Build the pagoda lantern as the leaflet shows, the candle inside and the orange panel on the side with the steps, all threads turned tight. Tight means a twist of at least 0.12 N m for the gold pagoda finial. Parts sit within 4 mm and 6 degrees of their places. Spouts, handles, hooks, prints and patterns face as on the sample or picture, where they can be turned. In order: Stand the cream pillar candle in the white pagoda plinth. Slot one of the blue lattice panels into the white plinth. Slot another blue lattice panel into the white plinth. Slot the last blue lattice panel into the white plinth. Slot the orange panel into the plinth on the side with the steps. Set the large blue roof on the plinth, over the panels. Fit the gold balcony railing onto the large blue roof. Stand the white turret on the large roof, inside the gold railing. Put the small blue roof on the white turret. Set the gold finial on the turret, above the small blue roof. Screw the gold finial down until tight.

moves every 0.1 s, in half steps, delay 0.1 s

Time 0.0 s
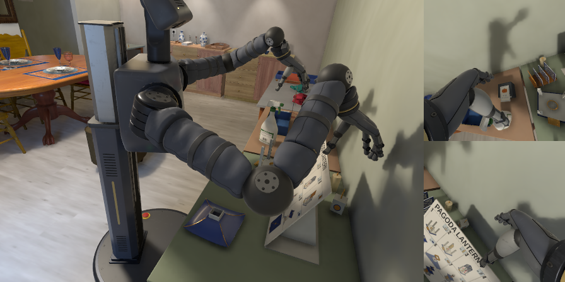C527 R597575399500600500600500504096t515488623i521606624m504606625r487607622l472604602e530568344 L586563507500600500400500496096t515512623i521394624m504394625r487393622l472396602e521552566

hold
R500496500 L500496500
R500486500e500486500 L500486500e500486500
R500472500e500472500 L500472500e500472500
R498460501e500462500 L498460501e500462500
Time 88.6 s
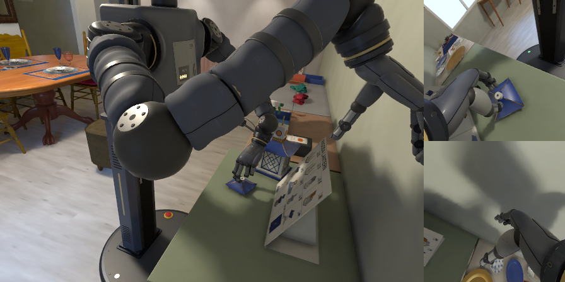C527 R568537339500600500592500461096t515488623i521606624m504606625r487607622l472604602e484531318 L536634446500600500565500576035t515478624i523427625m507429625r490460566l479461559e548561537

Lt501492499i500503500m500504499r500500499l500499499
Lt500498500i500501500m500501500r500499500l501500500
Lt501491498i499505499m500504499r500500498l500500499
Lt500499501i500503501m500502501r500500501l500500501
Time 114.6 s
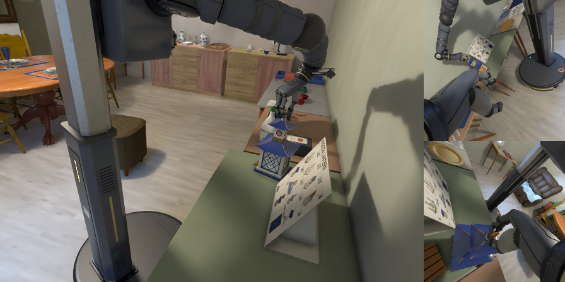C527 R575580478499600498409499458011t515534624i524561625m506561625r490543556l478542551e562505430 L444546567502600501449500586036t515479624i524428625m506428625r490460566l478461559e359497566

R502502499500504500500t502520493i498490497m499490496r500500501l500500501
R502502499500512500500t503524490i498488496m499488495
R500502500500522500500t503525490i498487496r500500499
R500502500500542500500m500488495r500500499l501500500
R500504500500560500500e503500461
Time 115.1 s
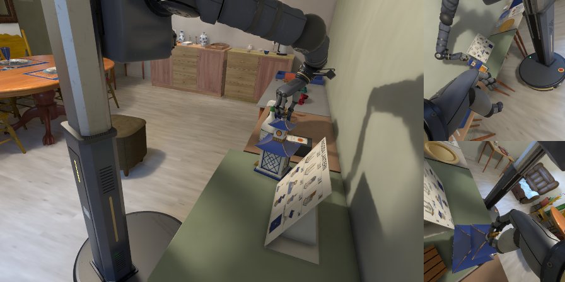C527 R575580478499600498407498463009t515536624i524560625m506560624r490543557l478542551e562505429 L444546567502600501449500586036t515479624i524428625m506428625r490460566l478461559e359497566

R502504499501566502500
R502502499501568502500
R499502498501584502500
R499502498501604502500e494492400
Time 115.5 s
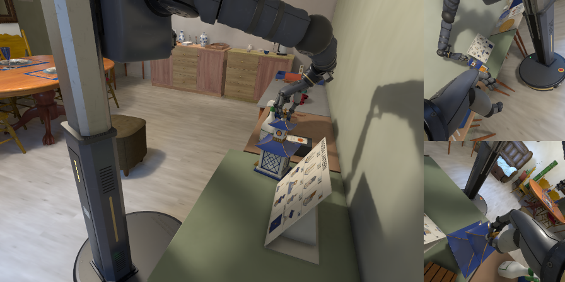C527 R575580478498600499401498511009t515535624i525559625m506560624r490543556l478542551e562505419 L444546567502600501449500586036t515479624i524428625m506428625r490460566l478461559e359497566

R499502498501614502500
R497502500501614502500
R497502500503608500500e478474406
R497502500503600500500
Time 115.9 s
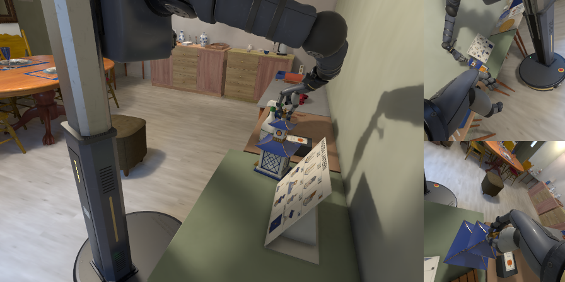C527 R575580478497600501437498578009t515535624i525559625m506560624r490543556l478542551e560503397 L444546567502600501449500586036t515479624i524428625m506428625r490460566l478461559e359496566

R498502501501584502500e488468455
R498504501500568500500
R501504502500556500500
R500504500502548499500
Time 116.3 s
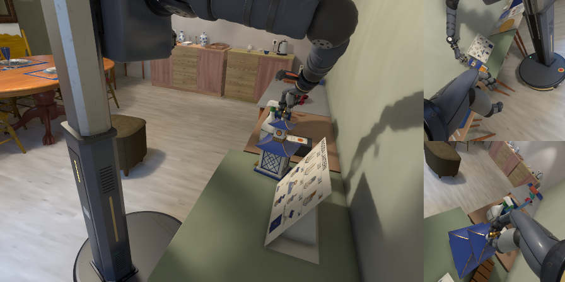C527 R575580478498600502495498600009t515535624i525559625m506560624r490543556l478542551e558496386 L444546567502600501449500586036t515479624i524428625m506428625r490460566l478461559e359496566

R500504500502544499500e500488497
R500504500500544500500t504525489i496488495
R500502500500544500500
R500504500500550500500
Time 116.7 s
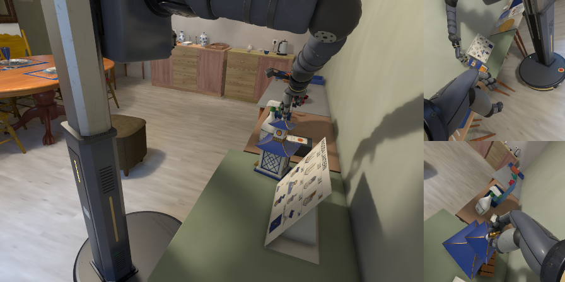C527 R574580478499600504529497596009t514535624i525559625m506560625r490543556l478542551e557494384 L444546567502600501449500586036t515479624i524428625m506428625r490460566l478461559e359497566

R502502499500558500500
R500502500500572500500
R500502500499590498500
R498502501499604498500
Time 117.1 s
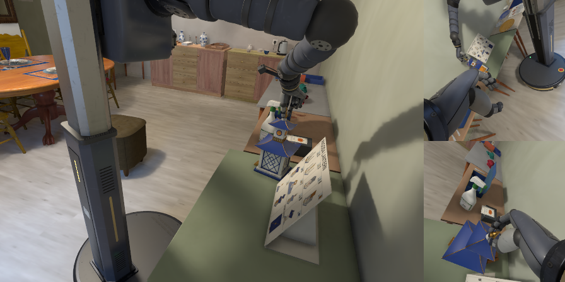C527 R574580478500600504566497575009t515536624i523560625m506560625r490543556l478542551e556498384 L444546567502600501449500586036t515479624i524428625m506428625r490460566l478461559e359497566

R497504500500610500500e519542578
R497504500498614501500t504524490i498486495
R498504501497614503500
R500506503497606503500
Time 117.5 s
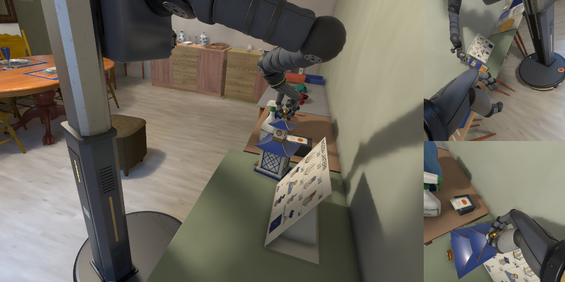C527 R574580478502600504600497506009t515536624i523560625m506560625r490543556l478542551e560507399 L444546567502600501449500586036t515479624i524428625m506428625r490460566l478461559e359496566

R501506502498586501500
R500506500498558501500e497522549
R500506500497528503500
hold
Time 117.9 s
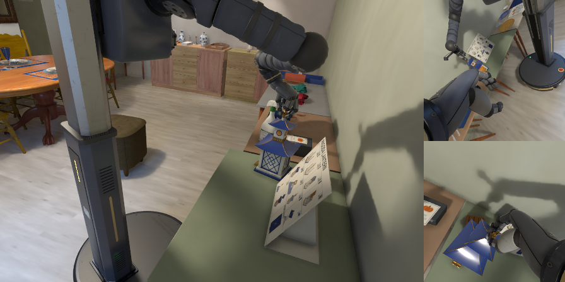C527 R574580479503600502585498447009t515536624i524560625m506560624r490543556l478542551e559515413 L443546567502600501449500586036t515479624i524428625m506428625r490460566l478461559e359496566

hold
R500504497t503520492i498489496m499491496
R500502497498496501500t501508498i499496499m500496499
R502502499498486501500t500499500i500501500m500501500
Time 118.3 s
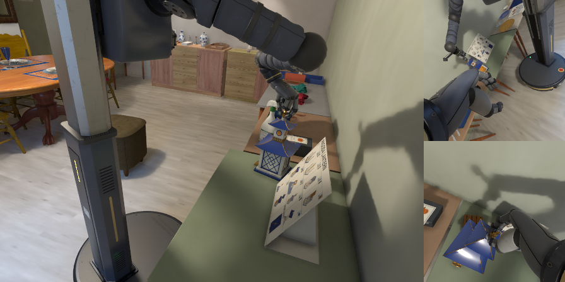C527 R574580478503600501583498444009t515535624i524560625m506560624r490543556l478542551e559515415 L444546567502600501449500586036t515479624i524428625m506428625r490460566l478461559e359497566

R502502499498474504500t500498500i500502500m501502500
R499500498498458504500t500498500i500503500m500503500
R499498498498442501500t500497500i500504500m500504500
R500498497500420500500t499493500i500507500m500508501r500498504l500499503e501464436
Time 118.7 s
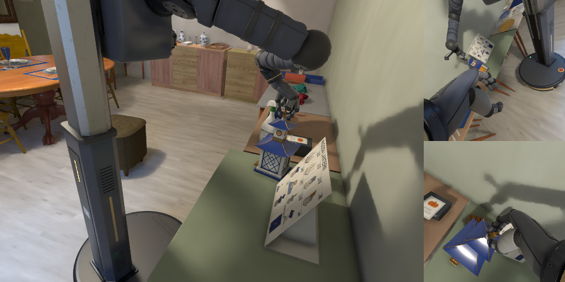C527 R574580478501600500593499465015t516532624i524563625m506562624r490543556l478542551e560513411 L444546567502600501449500586036t515479624i524428625m506428625r490460566l478461559e359497566

R502496499500402500500i500505500r500499504
R502496499500392500500t500496500m500503500r500497504l501497504
R502496499502388499500i499500500r500499505l501499504
R504498499502390499500m500499500r500499505l501499504
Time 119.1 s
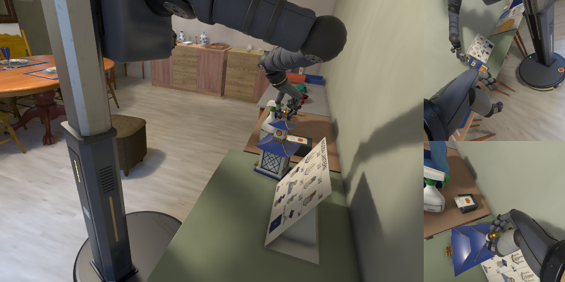C527 R574579478501600500594499535027t515526624i524568625m506569625r490540561l479539555e559505395 L444546567502600501449500586036t515479624i524428625m506428625r490460566l478461559e359497566

R503500500500394500500r500501503e488456452
R504500502500410500500r500500502l500500502
R504498502502428499500r500500502
R501498502503442500500l500500501
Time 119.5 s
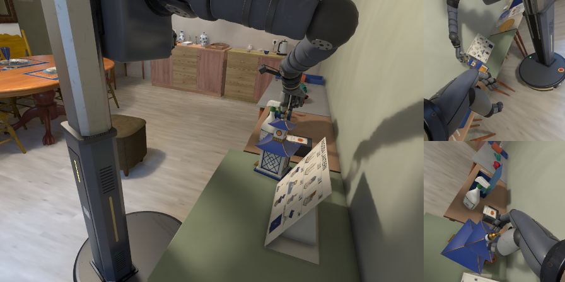C527 R575580478501600500548499588027t515526624i523568625m506568625r490540565l479539559e557497385 L444546567502600501449500586036t515479624i524428625m506428625r490460566l478461559e359496566

R501498502501448502500e508476509
R500500500500452500500
R500500500500452500500
R497500500500452500500
